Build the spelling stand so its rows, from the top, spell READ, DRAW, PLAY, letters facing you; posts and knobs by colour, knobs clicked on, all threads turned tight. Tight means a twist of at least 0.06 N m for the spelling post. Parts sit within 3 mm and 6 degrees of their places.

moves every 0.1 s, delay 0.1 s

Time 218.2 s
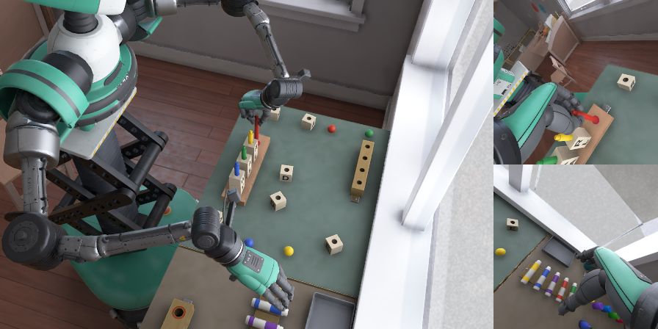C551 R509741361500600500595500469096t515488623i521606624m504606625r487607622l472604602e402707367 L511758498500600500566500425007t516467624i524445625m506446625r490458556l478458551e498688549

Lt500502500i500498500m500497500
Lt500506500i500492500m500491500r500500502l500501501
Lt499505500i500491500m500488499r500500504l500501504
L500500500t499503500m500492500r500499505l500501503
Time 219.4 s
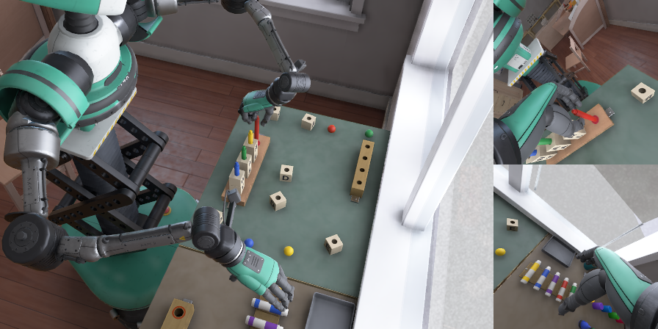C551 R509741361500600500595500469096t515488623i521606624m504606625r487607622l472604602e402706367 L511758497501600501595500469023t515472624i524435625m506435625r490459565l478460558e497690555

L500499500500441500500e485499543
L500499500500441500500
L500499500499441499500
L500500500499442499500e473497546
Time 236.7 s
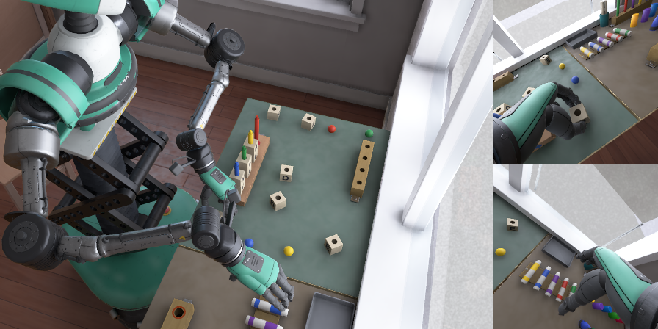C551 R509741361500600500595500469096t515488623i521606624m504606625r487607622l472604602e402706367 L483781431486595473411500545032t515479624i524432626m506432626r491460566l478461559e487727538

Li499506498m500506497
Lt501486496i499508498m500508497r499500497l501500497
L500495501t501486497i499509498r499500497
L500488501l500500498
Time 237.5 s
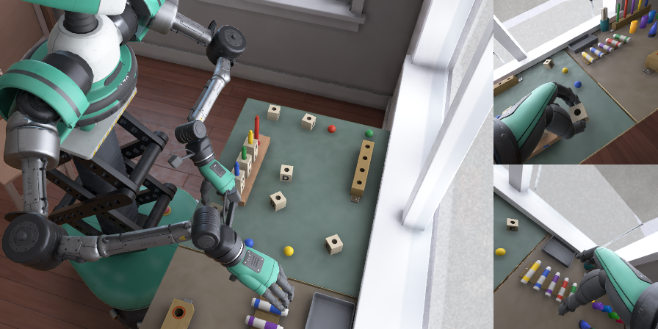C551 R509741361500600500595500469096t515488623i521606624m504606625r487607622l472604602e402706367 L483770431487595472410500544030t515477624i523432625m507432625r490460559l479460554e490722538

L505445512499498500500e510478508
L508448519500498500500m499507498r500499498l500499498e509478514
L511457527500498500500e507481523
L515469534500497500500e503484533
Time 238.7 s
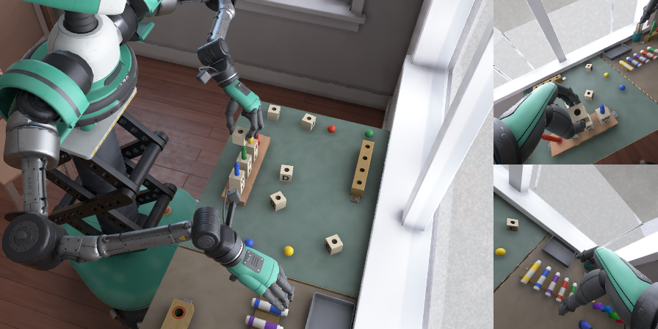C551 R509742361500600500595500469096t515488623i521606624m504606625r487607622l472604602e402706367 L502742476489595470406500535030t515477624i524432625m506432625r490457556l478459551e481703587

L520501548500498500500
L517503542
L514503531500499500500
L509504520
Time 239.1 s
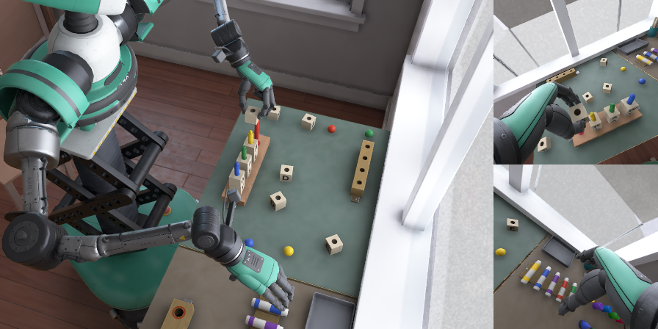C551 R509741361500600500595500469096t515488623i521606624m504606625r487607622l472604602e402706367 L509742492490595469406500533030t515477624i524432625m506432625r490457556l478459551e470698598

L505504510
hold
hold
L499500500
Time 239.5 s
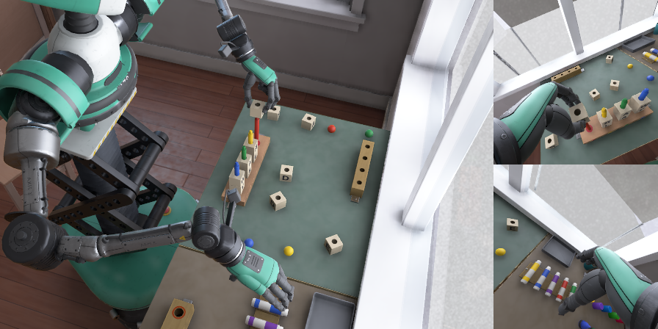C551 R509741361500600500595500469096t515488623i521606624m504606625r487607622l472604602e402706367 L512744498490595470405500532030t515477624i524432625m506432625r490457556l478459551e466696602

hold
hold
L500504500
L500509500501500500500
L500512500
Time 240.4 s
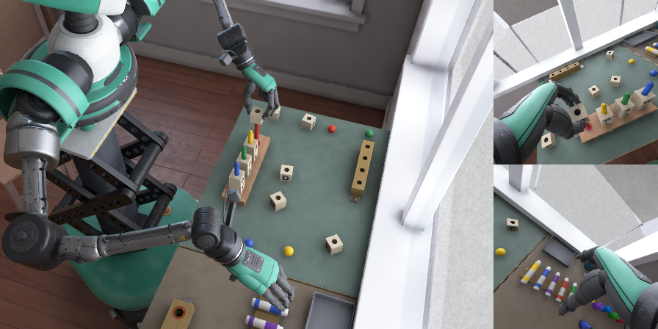C551 R509741361500600500595500469096t515488623i521606624m504606625r487607622l472604602e402706367 L512752498490595471405500532030t515477624i524432625m506432625r490457556l478459551e467698601

L500534500
L500538500
L499538500
L499532500
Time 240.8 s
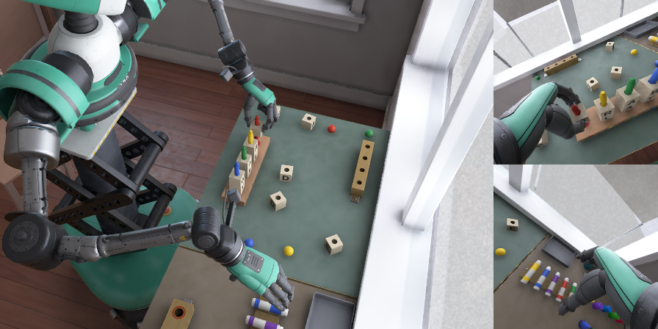C551 R509741361500600500595500469096t515488623i521606624m504606625r487607622l472604602e402706367 L512765498490595471405500533030t515477624i524432625m506432625r490457556l478459551e467702600

L500525500t502485496e503506496
L500516500500500500500
L500510500t502488498i499505499m500505499
L500506500t500496500i500502500m500502500
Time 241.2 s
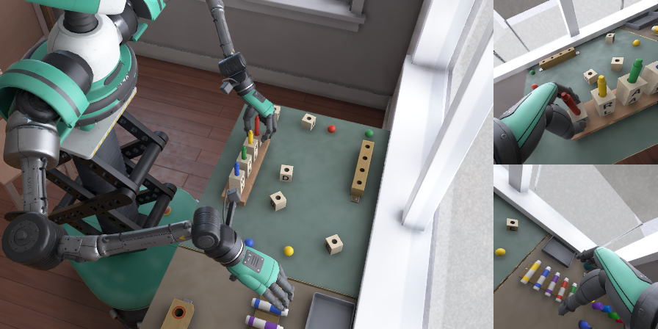C551 R509741361500600500595500469096t515488623i521606624m504606625r487607622l472604602e402706367 L512775498490595471405500533030t516477624i524432625m506432625r490457556l478459551e468706598

Lt499501500i500499500m500499500
Lt499501500
Lt500502500i500498500m500498500
Lt500502500i500498500m500497500
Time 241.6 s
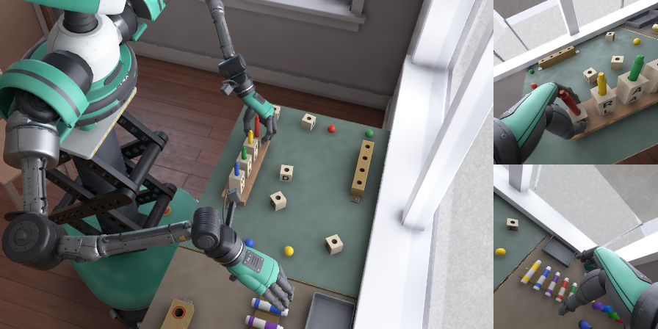C551 R509741361500600500595500469096t515488623i521606624m504606625r487607622l472604602e402706367 L512776498490595471405500533033t515479624i524431625m506431625r490457556l478459551e468706598

Lt500504500i500496500m500496500
Lt500502500i500496500m500496500r500501502l500501501
Lr500502504l500501504
L500496500r500503505l500501503
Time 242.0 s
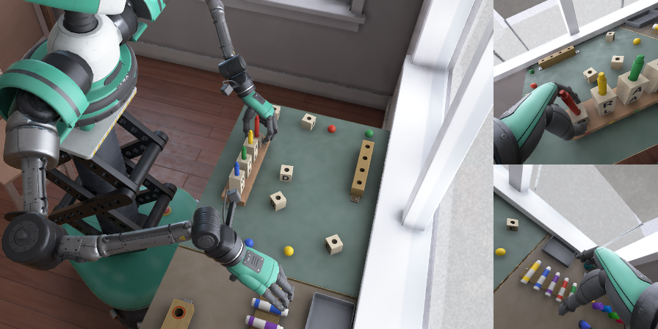C551 R509741361500600500595500469096t515488623i521606624m504606625r487607622l472604602e402706367 L512776498490595471405500533041t515482625i524427625m506426626r490457557l478459551e468706598

L500490500500499500500r500501506l501501505
L500477500501496499500
L499464500502494499500r500499503l500500503
L499456500503492499500r500500502l500500502
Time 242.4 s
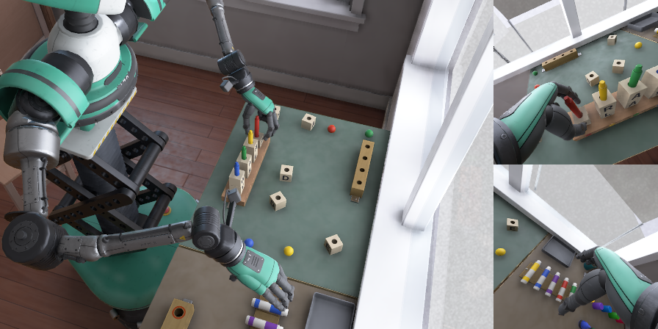C551 R509741361500600500595500469096t515488623i521606624m504606625r487607622l472604602e402706367 L512768498492595471404500528041t515482625i524426625m506426626r490459564l478460557e468704599

L499454499504491499500r500500502
L501458492505490500500t500502500i499497500m500497500
L504463481505489500500r500501501l501500501
L508471467505487500500e541511457
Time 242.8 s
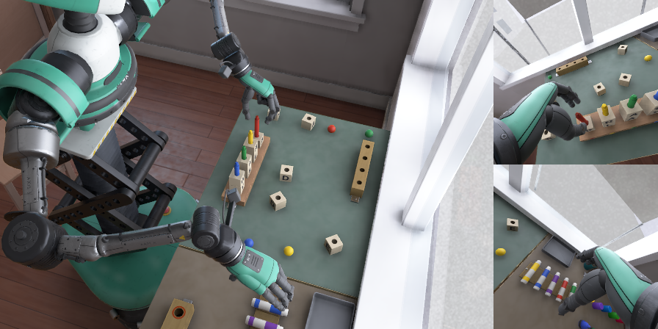C551 R508741361500600500595500469096t515488623i521606624m504606625r487607622l472604602e402706367 L513750495497597476401500514045t515483625i523424625m506423626r490459565l478461559e474703594

L512478455506485499500i500499500
L513486448507484499500
L512492448507484500500
L512498450506485500500
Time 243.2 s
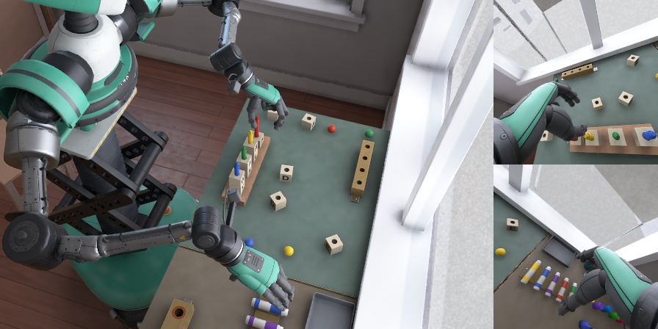C551 R509741361500600500595500469096t515488623i521606624m504606625r487607622l472604602e402706367 L518744476501599484400500493046t515483625i523423625m506423626r490460566l479460559e491708567

L512502451506485500500e518501427
L513510450506485501500e510500427
L513519450506484501500e502502427
L511531455506485501500e494507434
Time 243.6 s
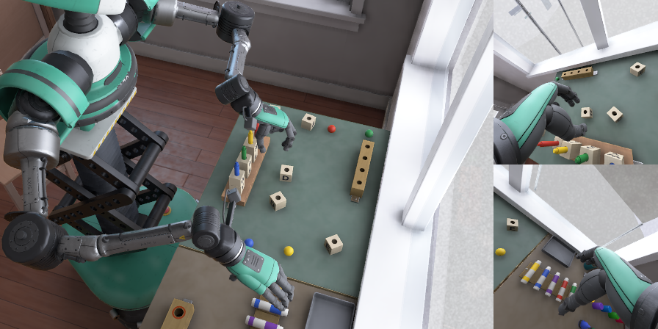C551 R509741361500600500595500469096t515488623i521606624m504606625r487607622l472604602e402706367 L523748456502600493404500471046t515483625i523423625m506423626r490460566l479460559e495709537

L509541464505486501500e488511444
L506545475504489501500e486514458
L504544486502492501500e487515472
L502536494501494500500e490513484
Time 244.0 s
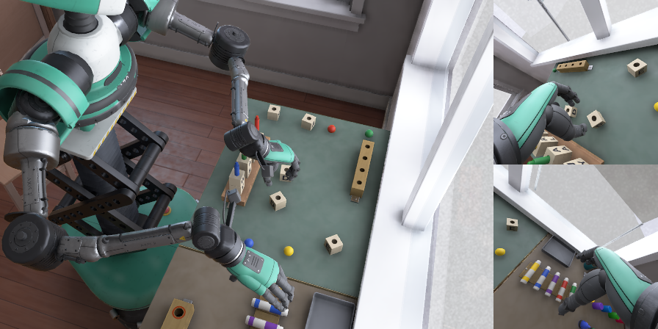C551 R509742361500600500595500469096t515488623i521606624m504606625r487607622l472604602e402706367 L526765445500600500410500456046t515483625i523423625m506423626r490460566l479460559e490714518

L501524498
L500513500500499500500
L500506500500500500500
hold
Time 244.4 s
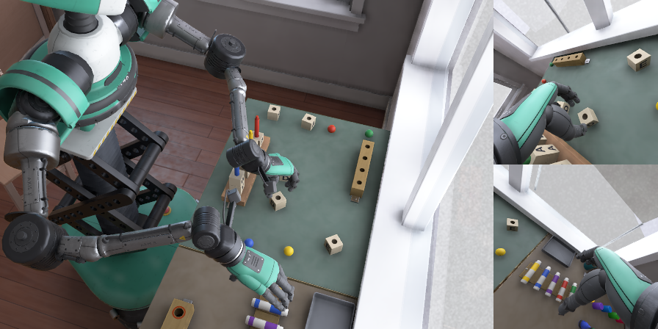C551 R509741361500600500595500469096t515488623i521606624m504606625r487607622l472604602e402706367 L526772445500600500412501453046t515483625i523423625m506423626r490460566l479460559e488716516

hold
hold
L500506501
L499513501
L499519501
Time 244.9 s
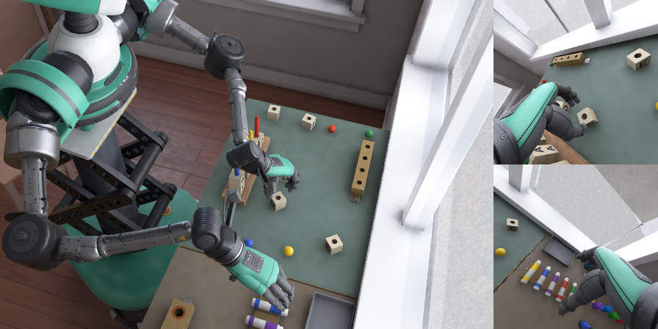C551 R509741361500600500595500469096t515488623i521606624m504606625r487607622l472604602e402706367 L526772445501600500412501453046t515483625i523423625m506423626r490460566l479460559e488717516

L500519500
L500516500
L500511500t500497500i500503500m500503500
L500506500t500495500i500505500m500505500
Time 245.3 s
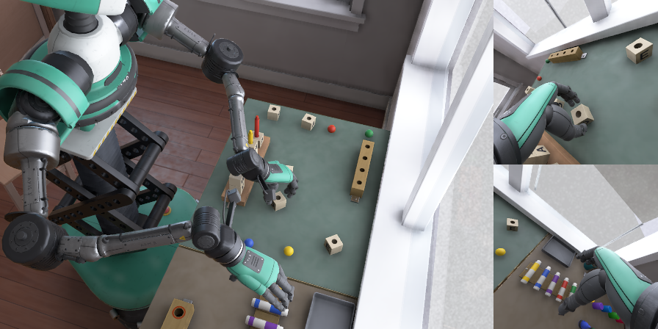C551 R509741361500600500595500469096t515488623i521606624m504606625r487607622l472604602e402706367 L526780445501600500412501453046t515483625i523423625m506423626r490460566l479460559e486720515

Lt500495500m500506500
L499500500t500495500i500505500m500506500
L499500500t500496500i500505500m500506500
Lt500496500i500505500m500506500
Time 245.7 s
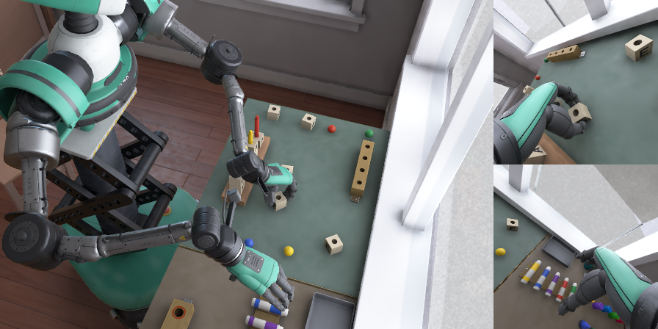C551 R509741361500600500595500469096t515488623i521606624m504606625r487607622l472604602e402706367 L526782445501600500412501453034t515478625i523429625m506430626r490460566l479460559e486720515

Lt499500500i500505500m500500499
Lt500494499i500501500m500502499
Lt501488497i500503499m500504498r500500498l500500498
Lt502483496i499505498m500507498r500500497
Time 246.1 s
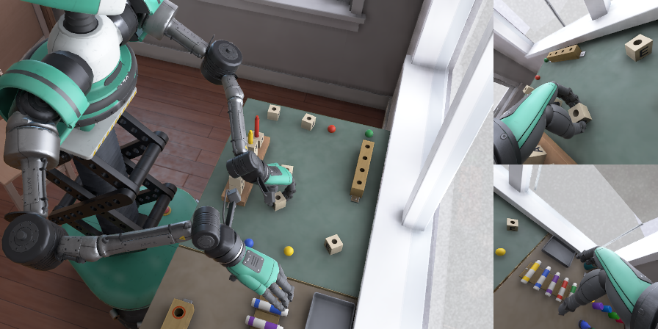C551 R509741361500600500595500469096t515488623i521606624m504606625r487607622l472604602e402706367 L526782445501600500412501453032t515478625i524431626m506431625r490460566l479460559e486720515

Lt502485496i499506498l500500497
Li499508498m500509497r500500497
L500495500t501486497r500500497l501499498
L500487500500501500500r500500497l501499498
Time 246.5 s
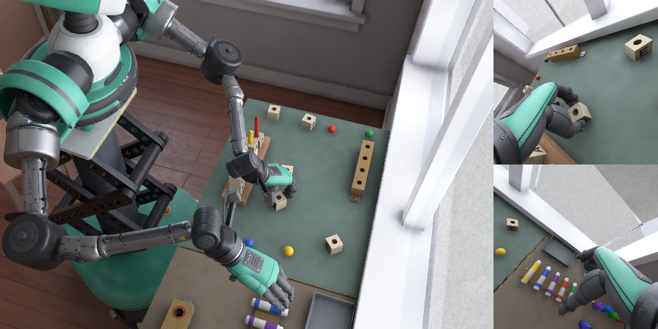C551 R509741361500600500595500469096t515488623i521606624m504606625r487607622l472604602e402706367 L526782445501600500412501453030t516476624i524431625m507432625r490460562l479460556e486720515

L500473502500504500500
L499458504500508500500i499507499m499508498r500500497l500500498e514482515
L498447508500512500500e517477522
L497443512500515500500l500500498e517476528
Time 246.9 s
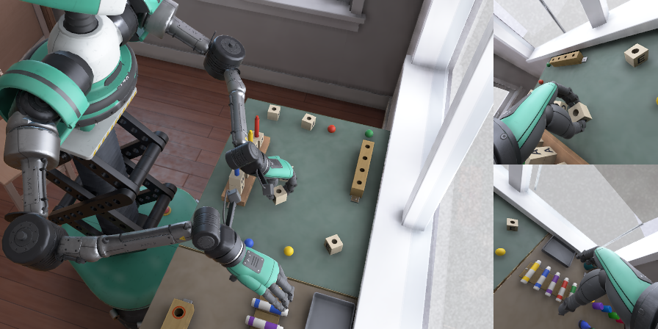C551 R509741361500600500595500469096t515488623i521606624m504606625r487607622l472604602e402706367 L526769446501600500408501460030t516476624i523432625m506432625r491460559l479460553e491714521

L495446520501518500500r499499498e515479537
L492451529501520500500e513481546
L489460539501521500500l500499499e509484555
L487471546500521500500e503488563
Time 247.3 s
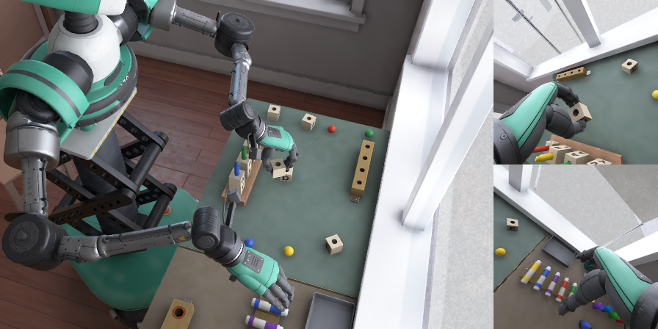C551 R509741361500600500595500469096t515488623i521606624m504606625r487607622l472604602e402706367 L524750453502600500402502481030t516476624i523432626m506432626r490460557l479459552e495708533

L486482549500519500500r500498499l500499499e496492565
L487492547500517501500e490495562
L487499547501516501500e484495562
L486502551501516500500
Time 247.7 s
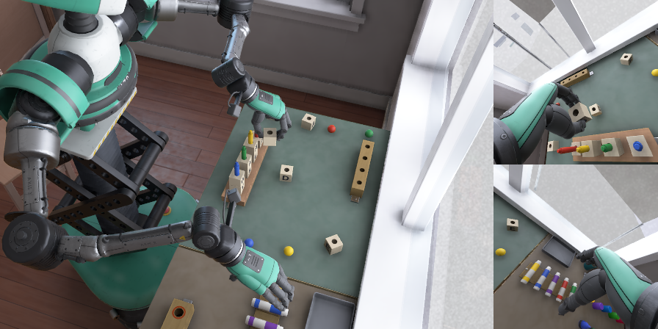C551 R509741361500600500595500469096t515488623i521606624m504606625r487607622l472604602e402706367 L518741474502600500401502511030t516476624i523432626m506432626r490458556l478458551e493704564

L486501551500515500500
L486502546500512500500
L489503535500508501500
L494505522500504501500
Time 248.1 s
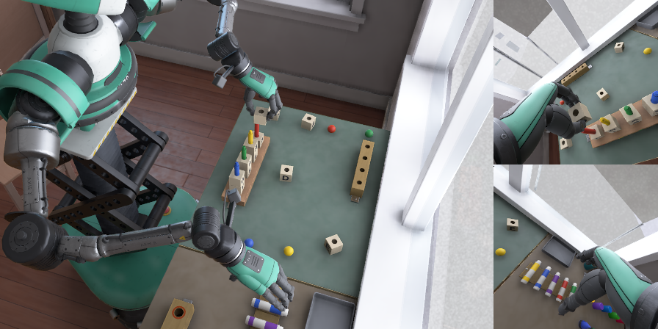C551 R509741361500600500595500469096t515488623i521606624m504606625r487607622l472604602e402706367 L512742493503600500404503529030t516476624i523432626m506432626r490458556l478458551e481701587

L498504511
L499502504
hold
hold
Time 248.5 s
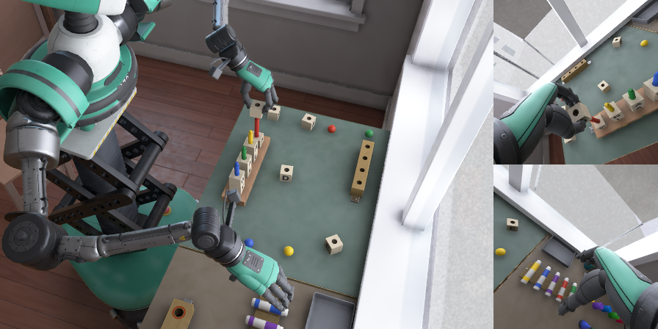C551 R509741361500600500595500469096t515488623i521606624m504606625r487607622l472604602e402706367 L511744497502600500405502531030t516476624i523432626m506432626r490458556l478458551e478700590

L500504500500502500500
L501509501500504500500
L501513501
L500514500
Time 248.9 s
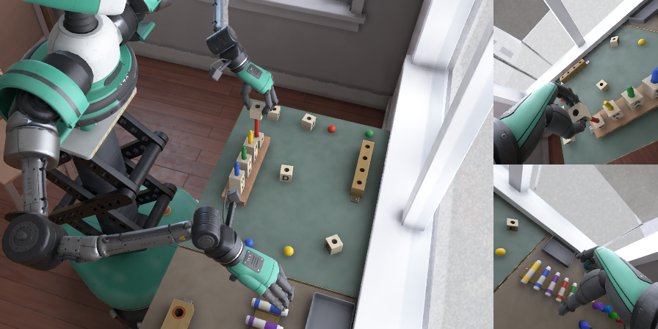C551 R509741361500600500595500469096t515488623i521606624m504606625r487607622l472604602e402706367 L512747498502600500406502535030t516476624i523432626m506432626r490458556l478458551e477701591

L500517499
L500520500
L500527500
L500532501e499508499
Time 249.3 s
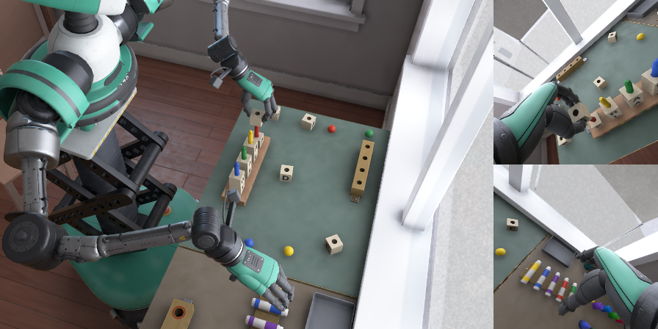C551 R509741361500600500595500469096t515488623i521606624m504606625r487607622l472604602e402706367 L512753497502600500406502535030t516476624i523432626m506432626r490458556l478458551e477703591

L499532500e499507499
L500525500
L500516500t500485497m500507498r500499500
L499510500t500489497i500505498m500505498
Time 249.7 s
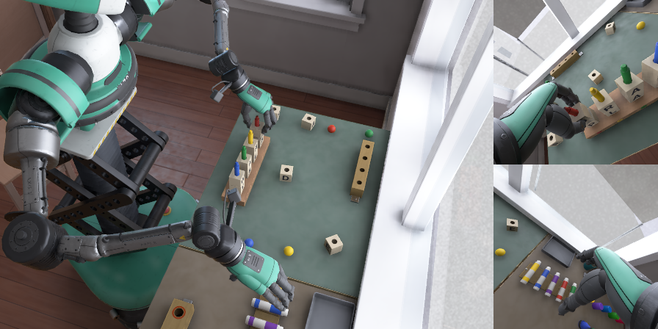C551 R509741361500600500595500469096t515488623i521606624m504606625r487607622l472604602e402706367 L512766497502600500406502535030t516476624i523432626m506432626r490458556l478458551e477706590

L499505500t500496499i500502499m500502499r499500500
L500502500t500501500i500499500m500499500r500501500
Lt500501500i500498500m500499500
L500500500t500502500i500498500m500498500
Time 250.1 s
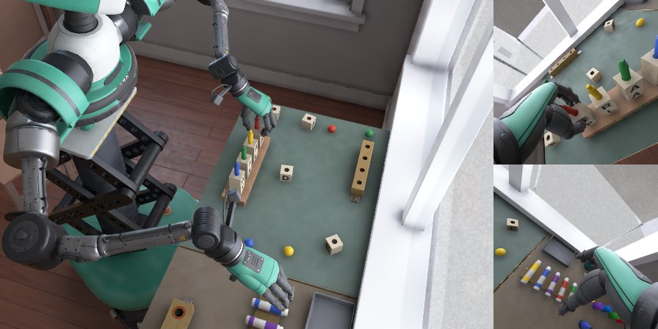C551 R509741361500600500595500469096t515488623i521606624m504606625r487607622l472604602e402706367 L512767497502600500406502535033t515478624i524430625m506431626r490458556l478458551e476707590

Lt500502500i500497500m500498500
Lt500504500i500495500m500494500r500500501l500501501
Lt500502500m500495500r500501502
Lm500497500r500501506l501502505
L500496500500501500500r500501505l500501504
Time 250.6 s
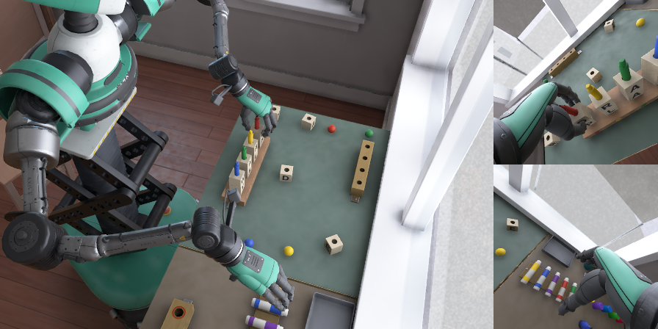C551 R509741361500600500595500469096t515488623i521606624m504606625r487607622l472604602e402706367 L512767497502600500406502535042t515481624i524425625m506425626r490459558l478459552e476707590

L500490500500503500500l500501503
L500481500500506500500r500500502l501501503
L500473500500510501500r500500502
L501466499500514501500t500502500i500498500m500498500l501501502
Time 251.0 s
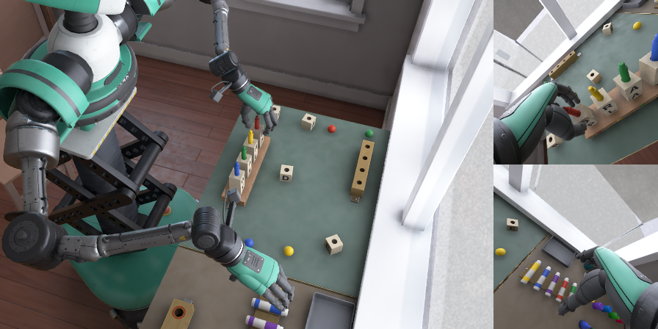C551 R509741361500600500595500469096t515488623i521606624m504606625r487607622l472604602e402706367 L512762497502600500408502540042t515481624i524425625m506425626r490459563l479461557e476704592

L503463496500518500500r500500502l500500502
L509466489500522500500t500502500r500500502
L516471479500526500500
L521479472500527500500r500500501
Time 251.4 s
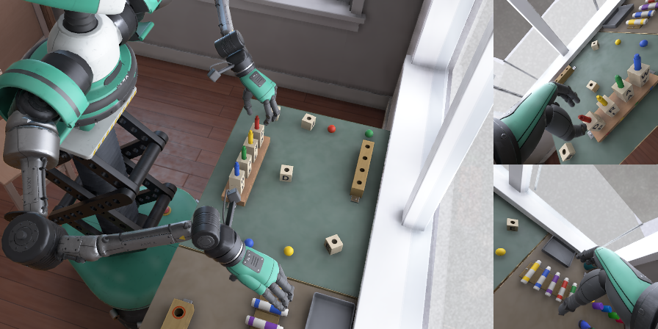C551 R508741361500600500595500469096t515488623i521606624m504606625r487607622l472604602e402706367 L513750495502600500420501559045t515483624i524423625m506423626r490459565l479461559e475700594

L523487469500528500500
L524496469500528500500e523501472
L524502468500528500500
L523513470500529500500
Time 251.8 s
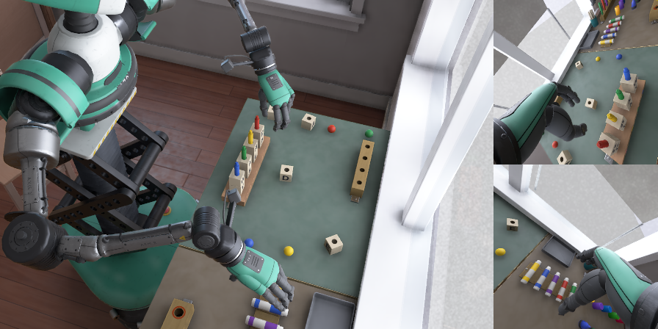C551 R509741361500600500595500469096t515488623i521606624m504606625r487607622l472604602e402707367 L523744482501600500452500588046t515483624i524423625m506423626r490459566l479461559e486700581

L522525472500531500500
L518536477500531500500
L513543483500529499500
L508544490500524499500
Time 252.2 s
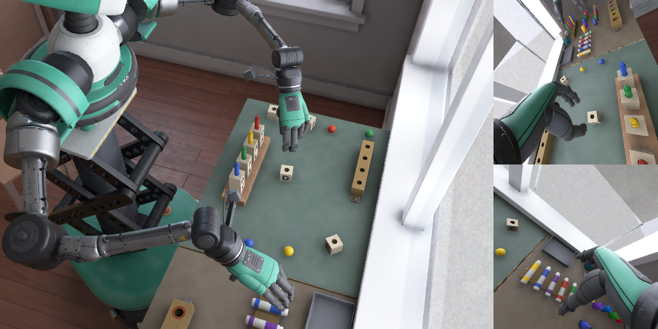C551 R509741361500600500595500469096t515488623i521606624m504606625r487607622l472604602e402706367 L531753472500600501487499599046t515483624i524423625m506423626r490459566l479461559e491705569

L504539496500518499500
L501529499499512499500
L500519500499507499500
L500510500500503499500
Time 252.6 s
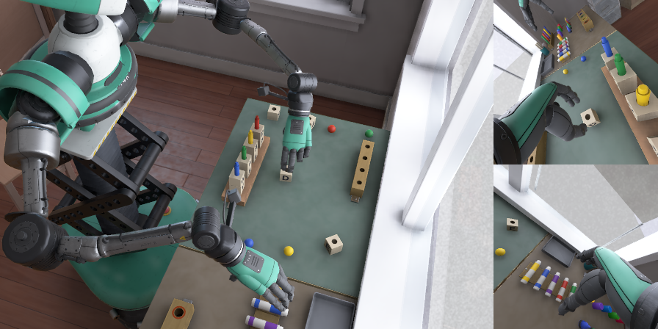C551 R509741361500600500595500469096t515488623i521606624m504606625r487607622l472604602e402706367 L533770469500600500516500599046t515483624i524423625m506423626r490459566l479461559e492713559

L500504500e501498498
hold
L500499500500500500500
L500500501
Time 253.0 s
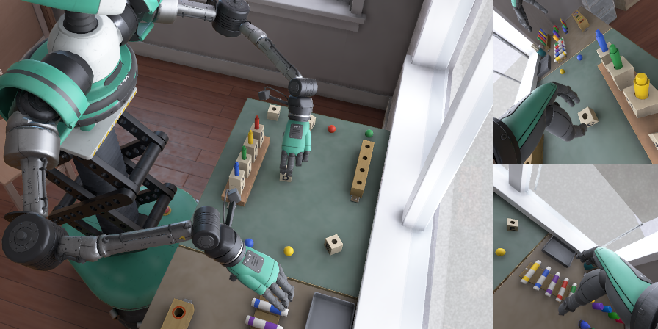C551 R509741361500600500595500469096t515488623i521606624m504606625r487607622l472604602e402706367 L533771469501600501517499599046t515483624i524423625m506423626r490459566l479461559e492713559

hold
L500501500
L500506500
L499513500
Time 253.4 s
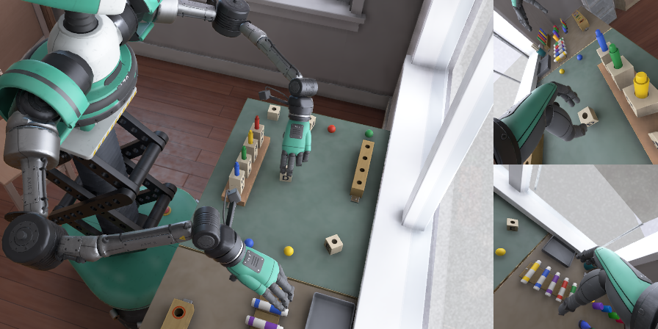C551 R509741361500600500595500469096t515488623i521606624m504606625r487607622l472604602e402706367 L533772469501600501517499599046t515483624i524423625m506423626r490459566l479461559e492713558

L499518500
L500519500
L500516500
L500511501t500497500i500503500m500504500
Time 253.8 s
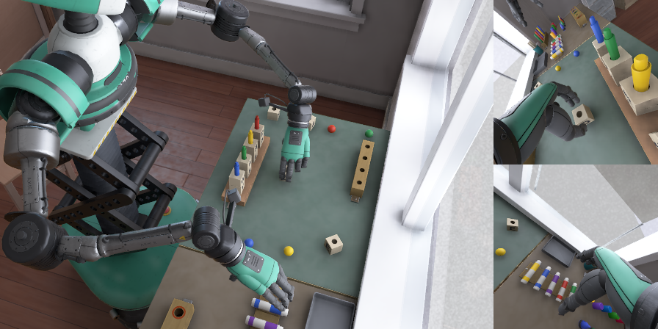C551 R509741361500600500595500469096t515488623i521606624m504606625r487607622l472604602e402706367 L533779469500600501517499598046t515483624i524423625m506423626r490459566l479461559e491716557

L500506500t500495500i500505500m500506500
L500503500t500495500
Lt500496500i500505500m500506500
Lt500496500i500505500m500506500
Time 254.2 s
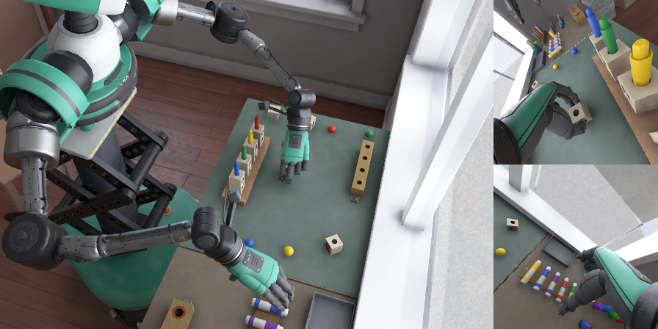C551 R509741361500600500595500469096t515488623i521606624m504606625r487607622l472604602e402706367 L533782469501600501517499598035t515478624i524428625m506429626r490459566l479461559e491717557

Lt500496500i500505500m500506500
Lt500501500i500505500m500500499
Lt500497500i500501500m500503499
Lt500490498i499502499m500505498r500500499l500499499
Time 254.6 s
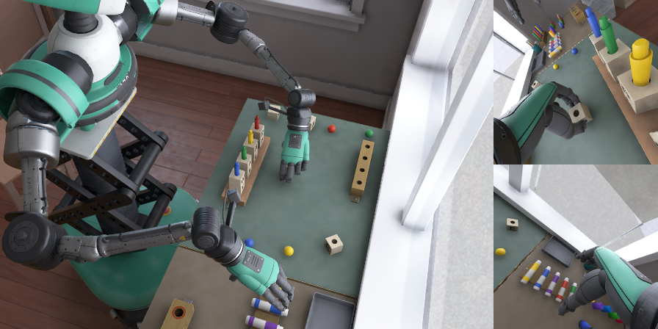C551 R509741361500600500595500469096t515488623i521606624m504606625r487607622l472604602e402706367 L533782469501600501517499598033t515479625i524432626m506432625r490459566l479461559e491717557

Lt501484497i499504499m500507498r500500497l501500497
Lt501484496i499506498m500507497l501500497
Lt501484496i499507498m500509497r500500497l501500497
L500496500500499500500r500500497l500500498
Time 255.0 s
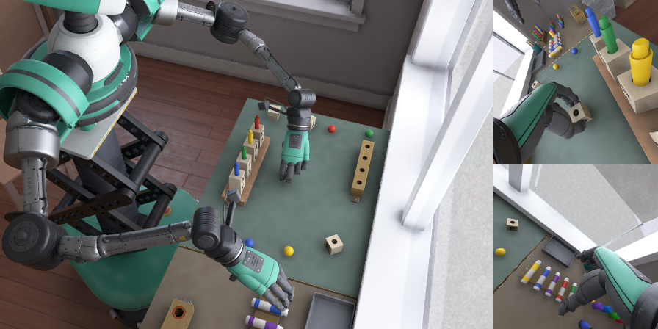C551 R509741361500600500595500469096t515488623i521606624m504606625r487607622l472604602e402706367 L533782469501600501517499598030t515477624i523432625m506432625r490459563l479461556e491717557

L500488500500498500500l500500498
L498475499500492500500r499500497l500500498
L496462499500483500500e502480521
L492453497500473500500i500507499r500499497l500499498
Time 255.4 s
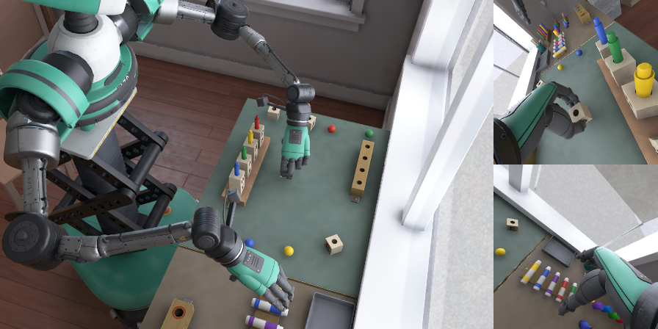C551 R509741361500600500595500469096t515488623i521606624m504606625r487607622l472604602e402706367 L533775469501600501510499600030t515477624i523432625m507433625r490460560l479461554e491715559

L487452495500467500500
L480455491500463500500
L475461489500462501500r500499498l500499499
L471467487500462501500
